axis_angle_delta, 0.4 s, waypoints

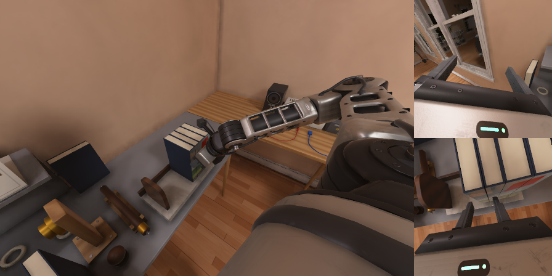R 398 -262 948, 54 15 -83, 27 -96 0, 43. L 175 622 1143, 55 83 -7, 74 -52 -43, 110. Base. Head -40 40. Camera 105 -55 1355, 58 -50 -64, -65 -76 0

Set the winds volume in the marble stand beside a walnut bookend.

right position: -4.2 -9.8 11.3; rotation: 0.01 0.12 -0.99 25.4; gripper: 5.4
left position: -0.1 0.0 0.0
base: 0.0 0.0 0.0
